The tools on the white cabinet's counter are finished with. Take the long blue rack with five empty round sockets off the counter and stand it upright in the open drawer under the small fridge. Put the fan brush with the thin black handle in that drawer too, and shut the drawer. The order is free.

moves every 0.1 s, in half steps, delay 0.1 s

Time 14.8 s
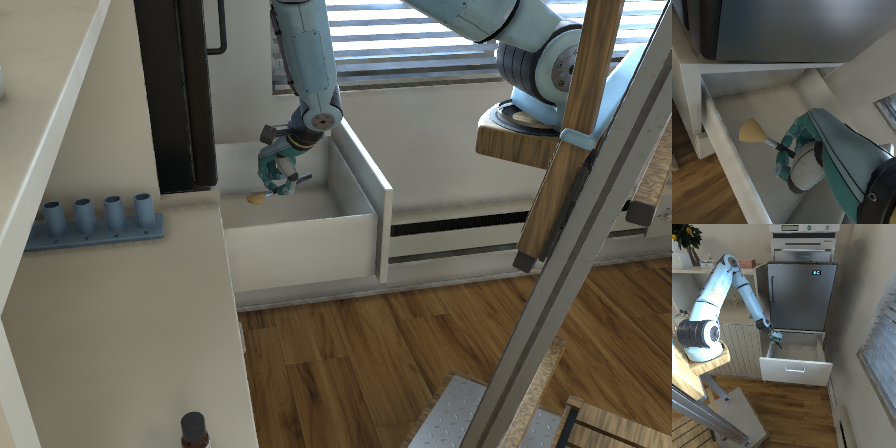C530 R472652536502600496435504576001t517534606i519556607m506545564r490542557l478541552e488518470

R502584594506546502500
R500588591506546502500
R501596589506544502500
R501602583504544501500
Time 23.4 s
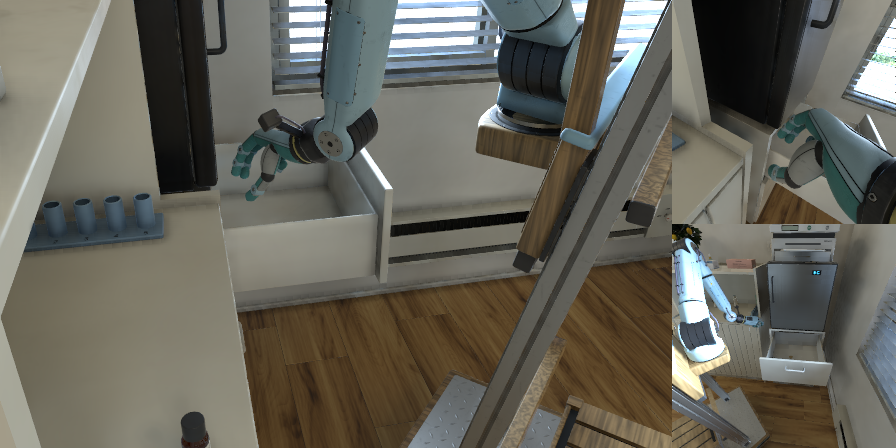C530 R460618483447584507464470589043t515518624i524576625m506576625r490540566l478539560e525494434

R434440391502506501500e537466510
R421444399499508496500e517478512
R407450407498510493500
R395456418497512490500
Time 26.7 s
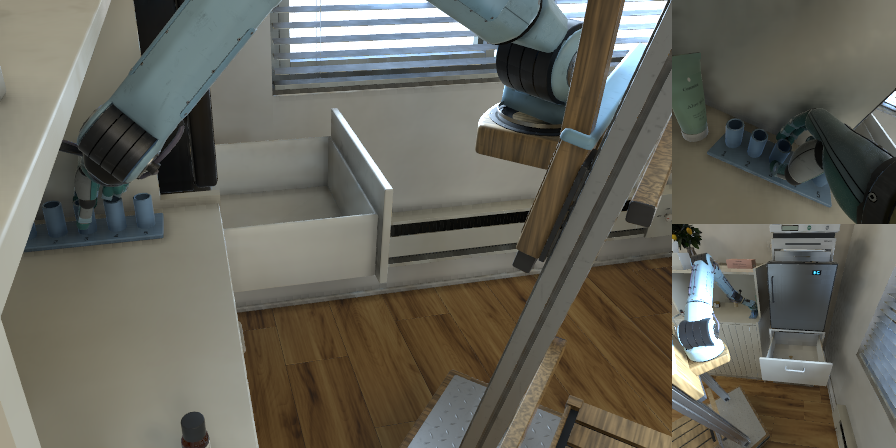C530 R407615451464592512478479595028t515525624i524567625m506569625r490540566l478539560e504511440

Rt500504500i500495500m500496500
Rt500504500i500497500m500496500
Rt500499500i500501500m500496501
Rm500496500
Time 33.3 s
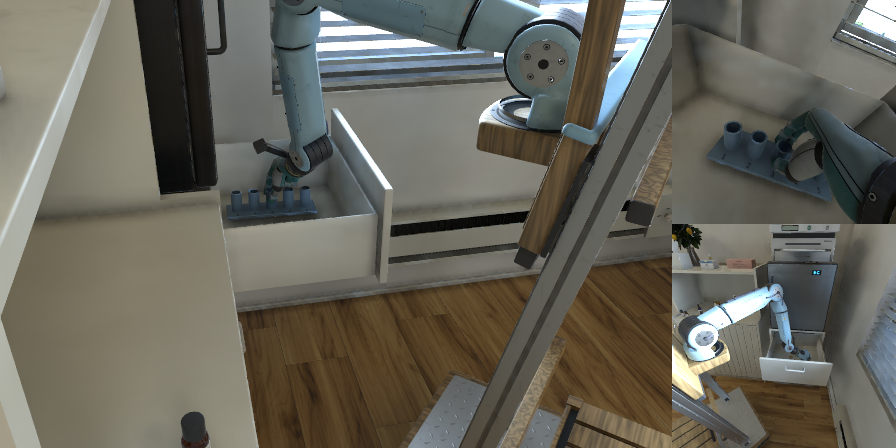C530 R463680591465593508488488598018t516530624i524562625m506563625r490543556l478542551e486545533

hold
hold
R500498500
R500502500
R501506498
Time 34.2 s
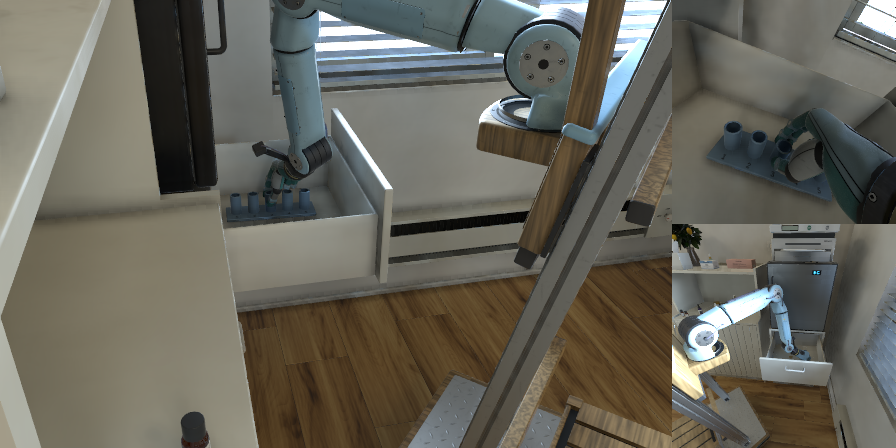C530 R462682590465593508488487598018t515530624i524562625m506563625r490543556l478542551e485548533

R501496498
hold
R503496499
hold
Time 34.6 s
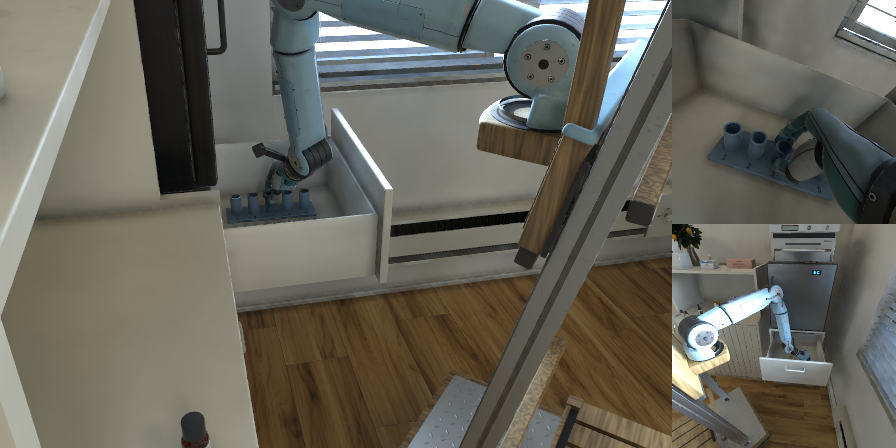C530 R462682590465593508488487598017t515530624i524562625m506563624r490543556l478542551e485548533

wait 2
Rt503522493i498489497m499490496
Rt501508498i499496499m500496499
Rt500499500i500501500m501500500
Rm500501500
Ri500501500
Rt500500499i500501500m500501500
Rt500498500i500502500m500503500
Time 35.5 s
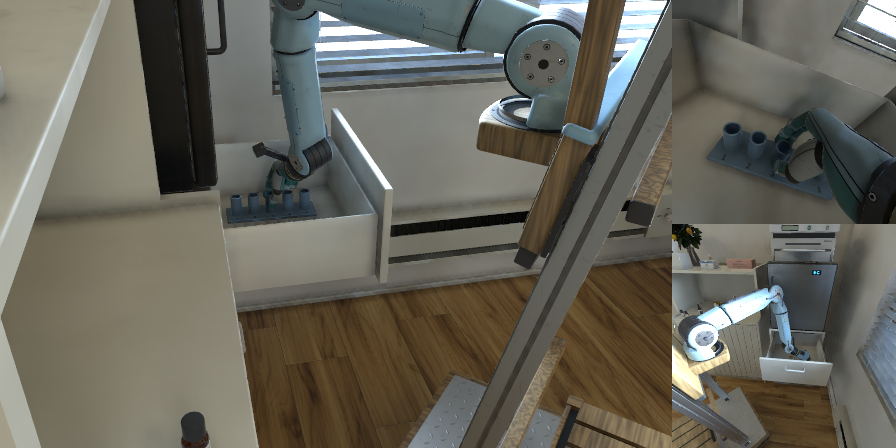C530 R462682590465593508488487598023t515527624i524564625m506565625r490543556l478542551e486547533

Rt500494500i500507500m500507500r500499502l500499501
Rt500492500i500508500m500509500r501496503l501497503
Rt500495500m500506500r500499505l501498505
Rm500502500r500499504
Rr500501505l500500502
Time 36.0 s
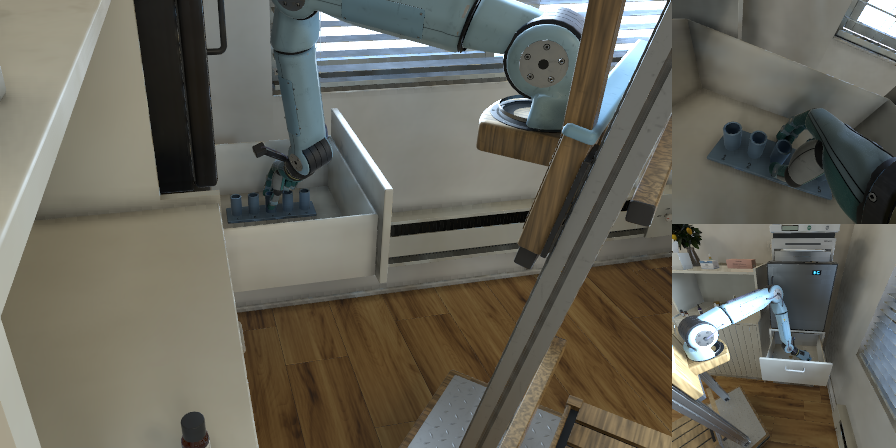C530 R462682590465594508488488598037t515520624i524572625m506574625r490541560l479539554e486547533

R500496500r500499505l500501503
R500480500
R501460498r500500502l500500503
R501440498r500500501
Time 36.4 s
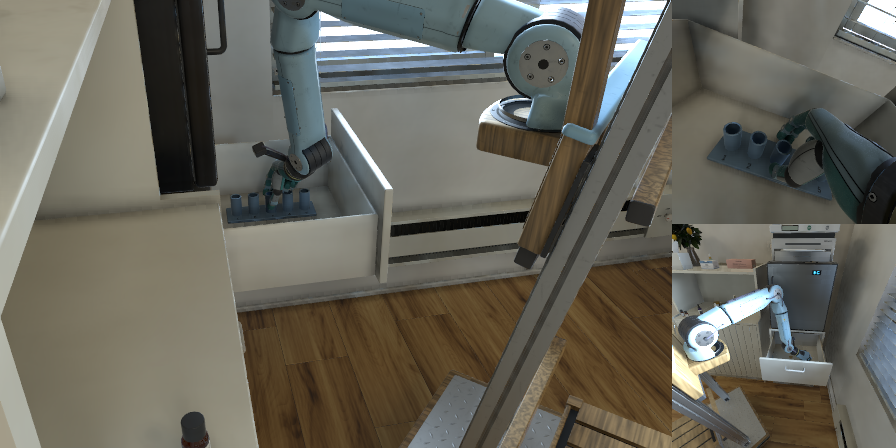C530 R462681590465593508488487598037t515520624i524573625m506573625r490540565l478540558e486545533

R503428499
R512410502500496500500
R523392508500494500500
R542384514500490500500l501500501
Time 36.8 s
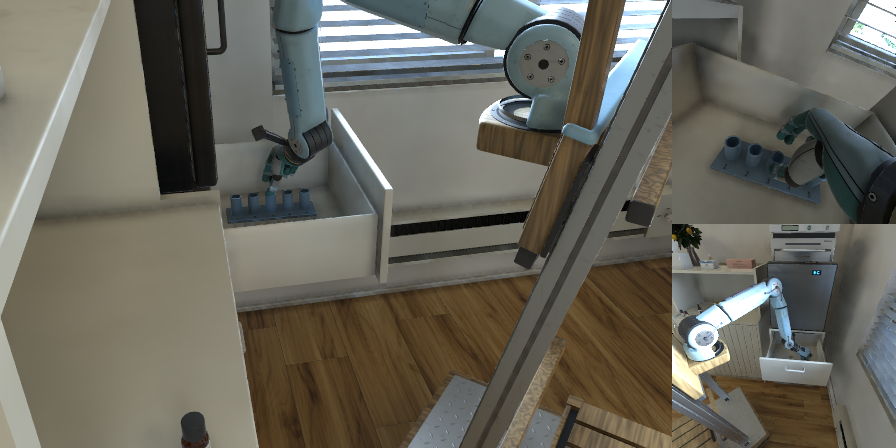C530 R463668591465593507487487598037t515520624i524573625m506573625r490540566l478539559e490532533

R561384521501486503500
R579390527501482503500
R591396531501478503500e592402553
R600406534502476501500
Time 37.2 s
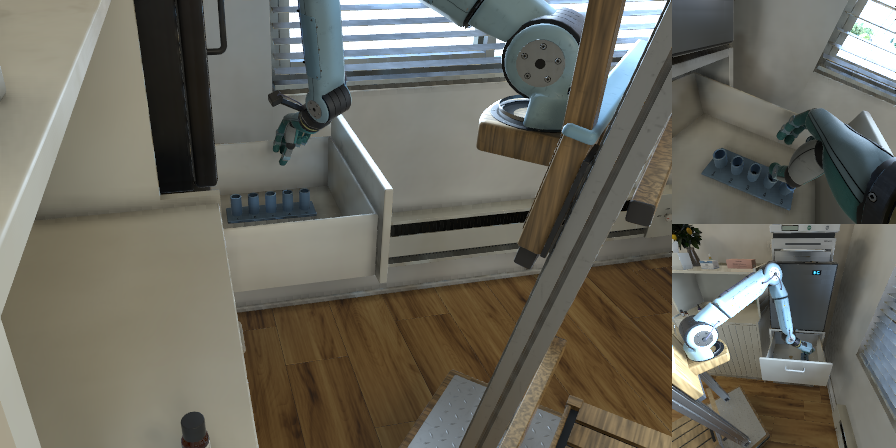C530 R473649594464593505479486597037t515520624i524573625m506573625r490540566l479539560e502513539

R606414536502476501500
R614422539502474501500
R619432541501474503500
R626450541501470503500
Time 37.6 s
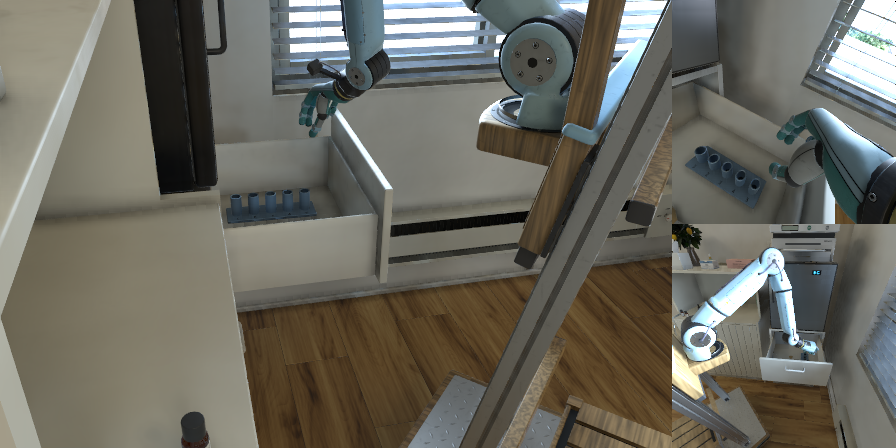C530 R491635600464593501465485593037t515520624i524573625m506573625r490540566l479539560e520501549

R629470542501468503500
R627502542501466503500
R621532542501464503500e580544593
R604564536501466503500
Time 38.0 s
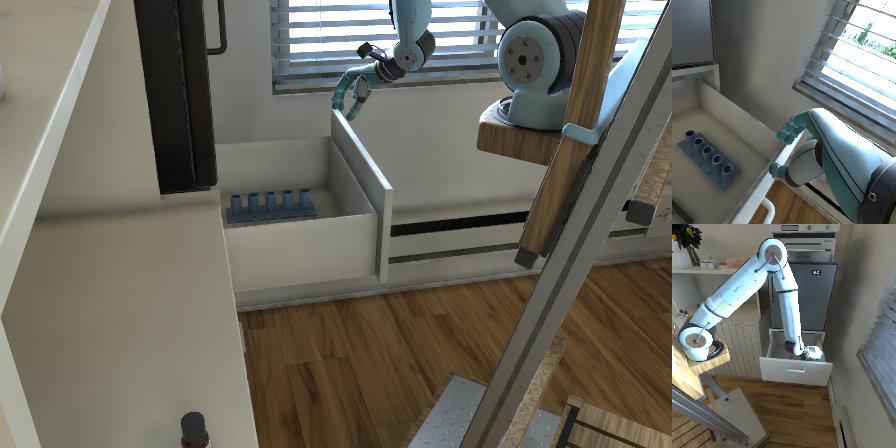C530 R512632607463593496449483584037t515520624i524573625m506573625r490540566l479539560e537501562

R579582527499468502500
R541584516500474500500
R505572504500482500500
R476548496500490500500
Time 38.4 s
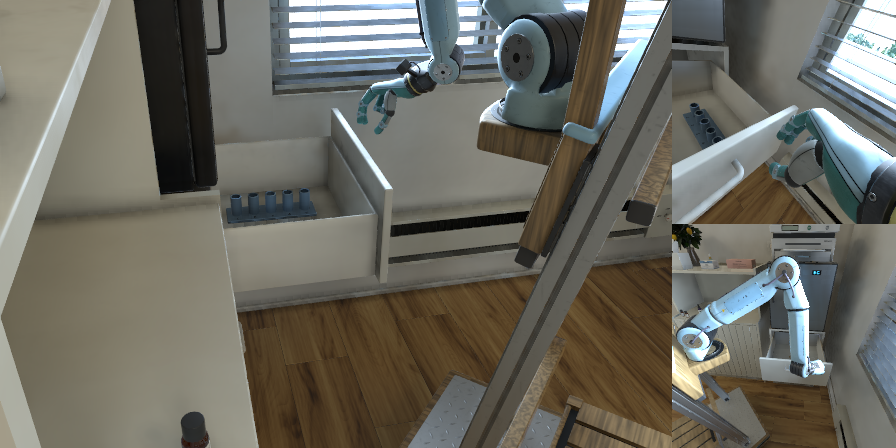C530 R524645612464593489435483574037t515520624i524573625m506573625r490540566l479539560e542515575

R462526489
R453510488
R448502484
R440498484
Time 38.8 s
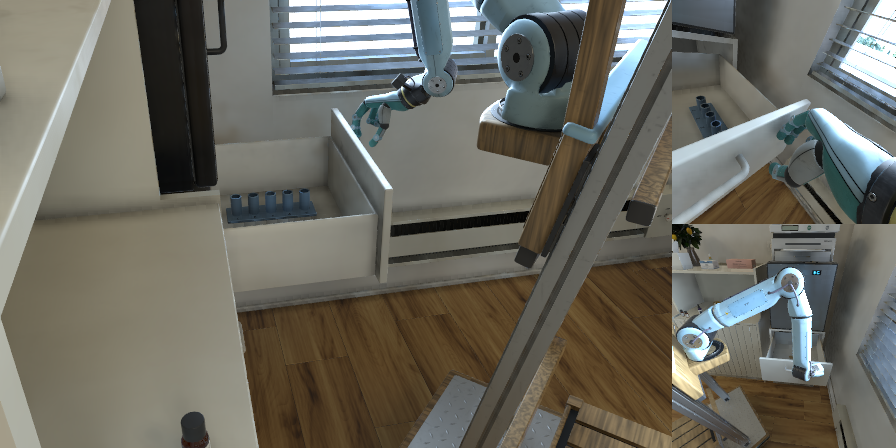C530 R517650610464592488433483572037t515520624i524573625m506573625r490540566l479539560e538518575

R429496480
R407496475i501503500
R393496472i501504500
R382496468
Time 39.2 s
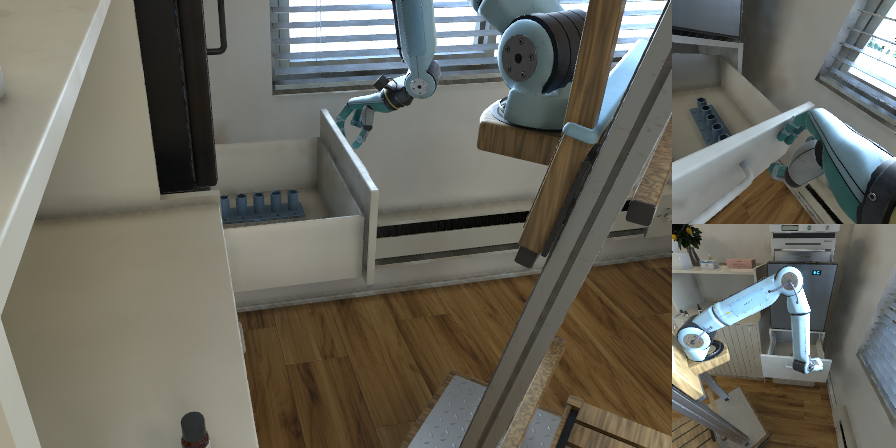C530 R505650608464593488433483573036t515520624i523570625m506573625r490540566l479539560e531517570

R374496467e433502454
R372496467i501504501e431502449
R370496466i502505501
R370496466
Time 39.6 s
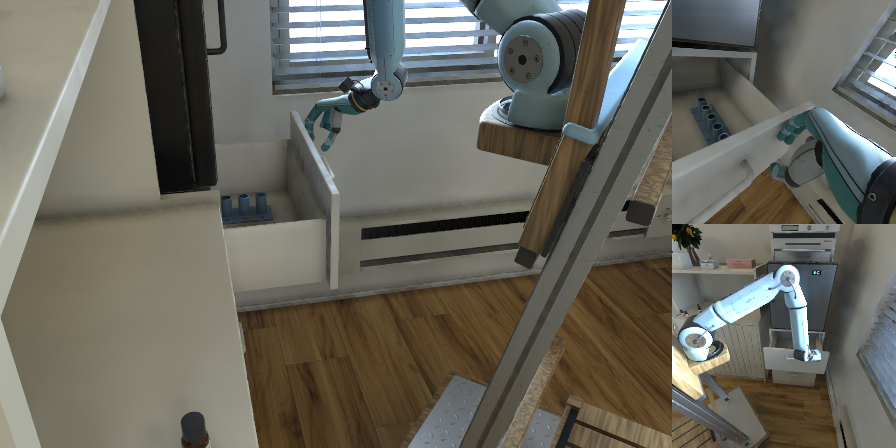C530 R485650603464593488433483572037t515520624i523572625m506573625r490540566l479539560e521517563

R371496464
R371496464
R373496465i501505500
R376496466
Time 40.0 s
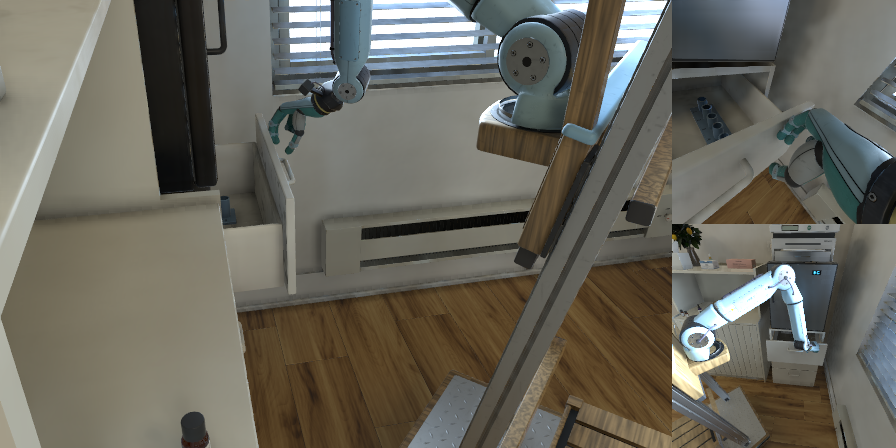C530 R464650598464593488433484572037t515520624i524573625m506573625r490540566l479539560e511519555

R382494468
R395494473i501503501
R411494476
R432494481
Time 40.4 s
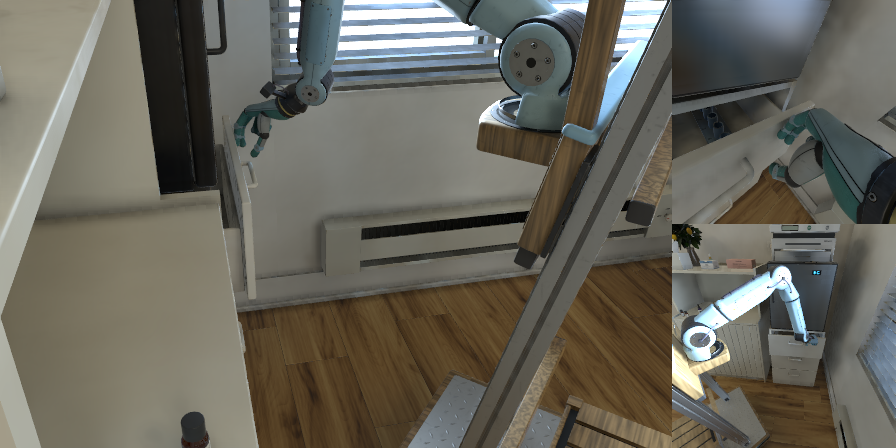C530 R445650594464593488433484572038t515520624i524574625m506573625r490540566l479539560e505521549

R450496485
R472496490i501501500
hold
R495496496
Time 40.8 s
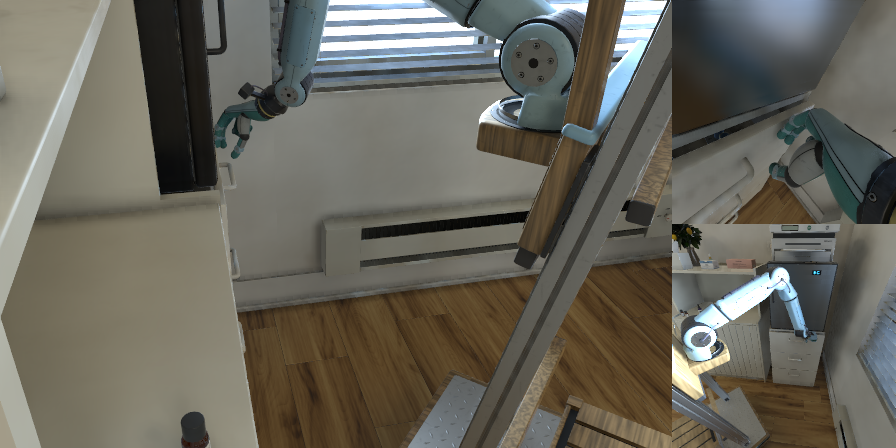C530 R437650592464593488433483572038t515520624i524575626m506573625r490540566l479539560e502522547

Ri501500500
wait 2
R499496497i501500500
R497496497
hold
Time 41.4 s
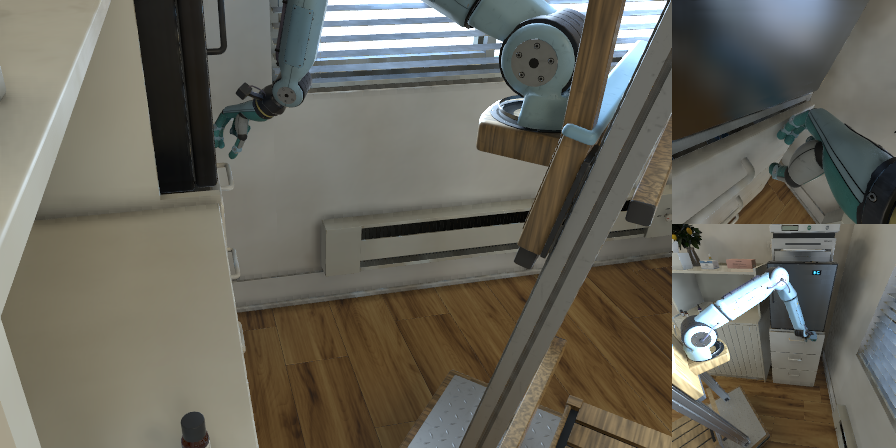C530 R437650592464593488433483572038t515520624i524573626m506573625r490540566l479539560e502523547

R494496498
R494496498
R493498496
R491498495
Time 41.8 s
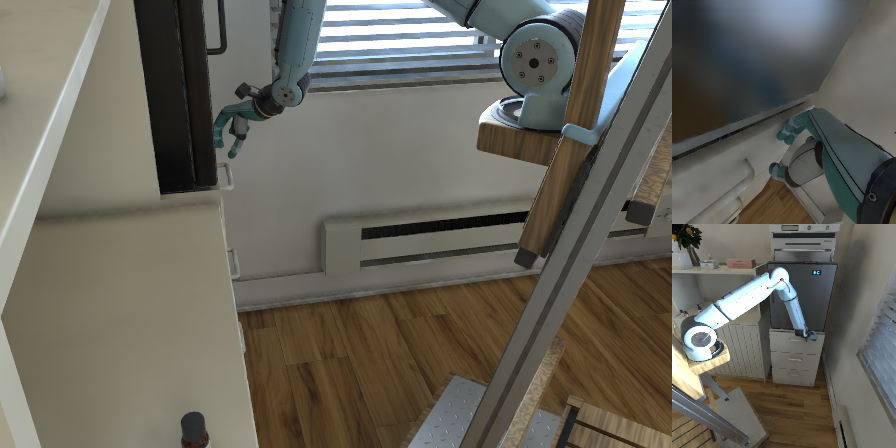C530 R436650592464593488433483573036t515520624i523571625m506573625r490540566l479539560e502523547

R491498495
R501498498500500500500i502504500
R503498497500498500500i502506500
hold
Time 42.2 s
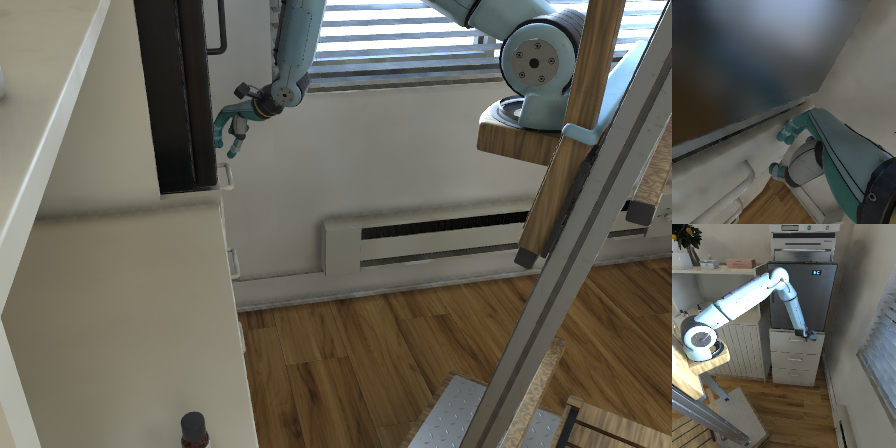C530 R436650592464592488434483573036t515520624i524571625m506573625r490540566l479539560e502523547

Ri502506500
Ri502505501
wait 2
R504492499i501505501
R518486502t500499500i501506501m500501500
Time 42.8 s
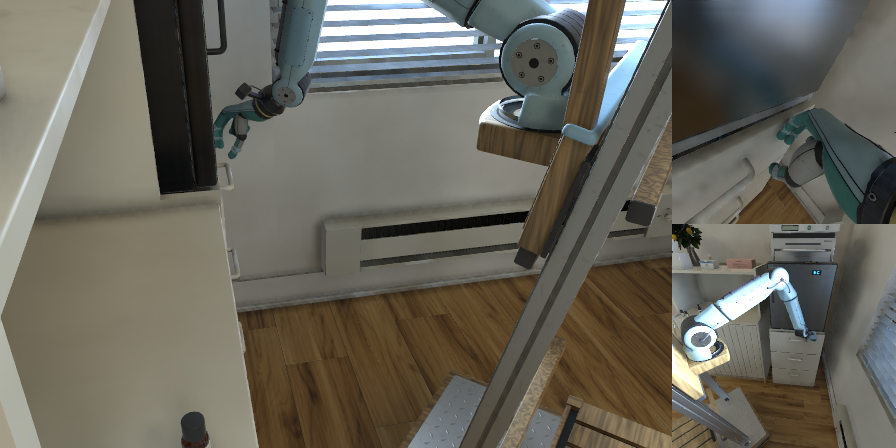C530 R437650592464593488433483572037t515520624i524573625m506573625r490540566l479539560e502523547

R540474507t500496500i501510500m500505500
R565464514t500492500i500510499m500508500
R585456518t500490500m500510500
R598450523t500491500i499504500m500508500
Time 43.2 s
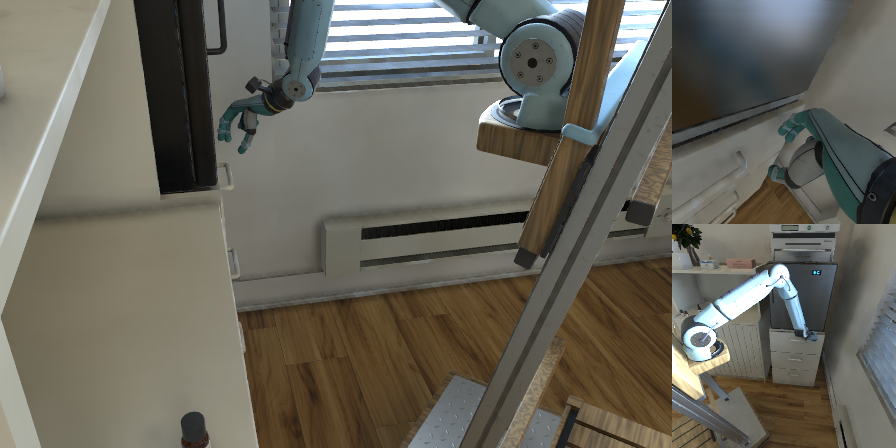C530 R446645594464592488433483572053t515514624i525584625m506580625r490540566l479539560e507517549

R592452521
R578460518
R553472512
hold
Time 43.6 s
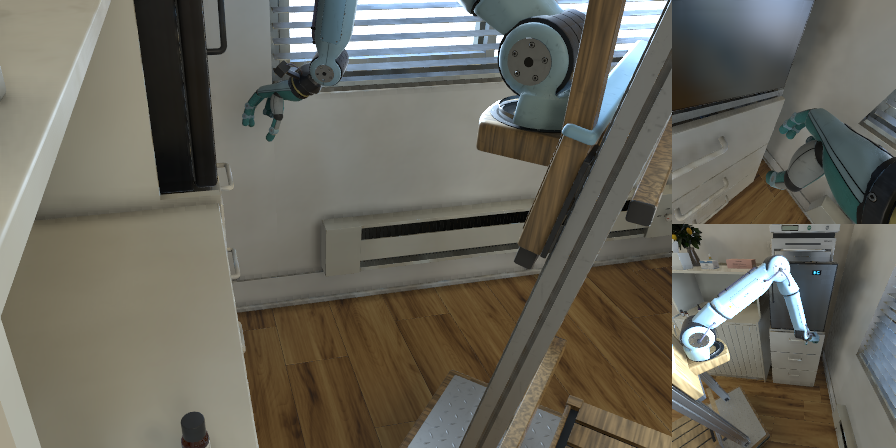C530 R459638597464593488433483572062t515508624i524586625m506585625r490540566l479539560e516509552

R511492499
hold
hold
hold
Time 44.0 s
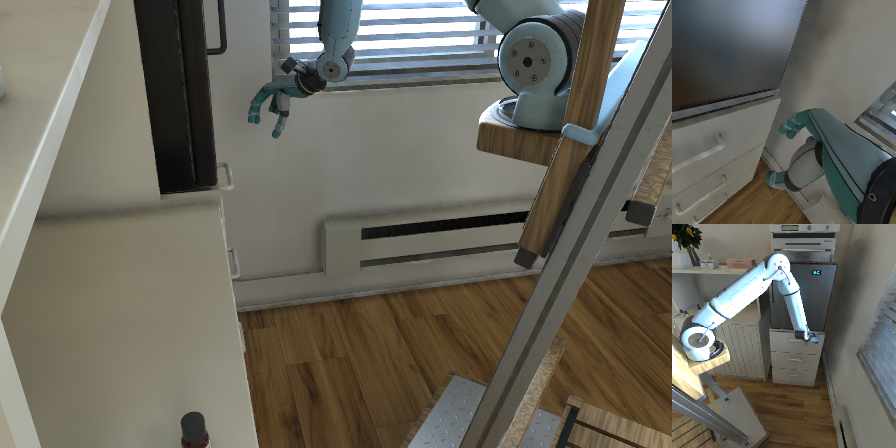C530 R460638597464593488433483572062t515508624i524586625m506585625r490540566l479539560e517508553

hold
hold
hold
R503498499
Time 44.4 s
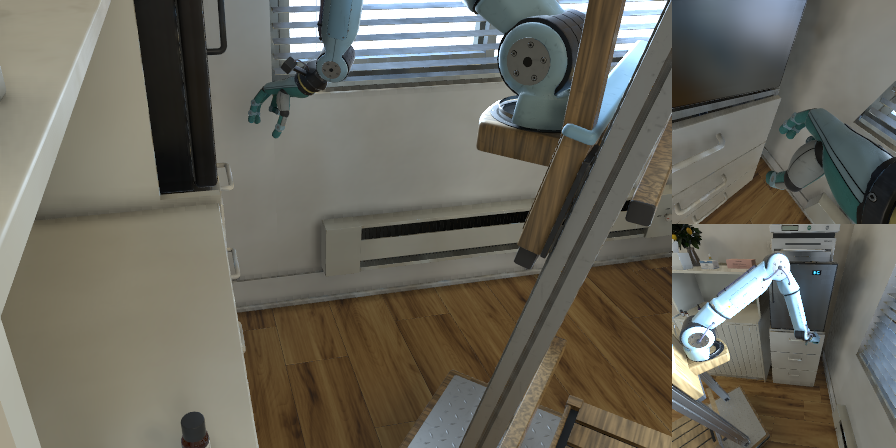C530 R460638597464593488433483572062t515508624i524586625m506585625r490540566l479539560e517508553

hold
hold
hold
hold
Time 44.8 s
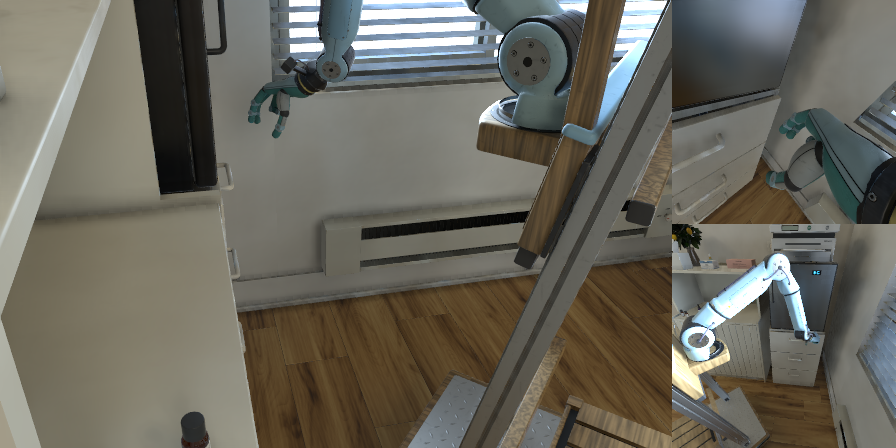C530 R460638597464593488433483572062t515508624i524586625m506585625r490540566l479539560e517508553

done
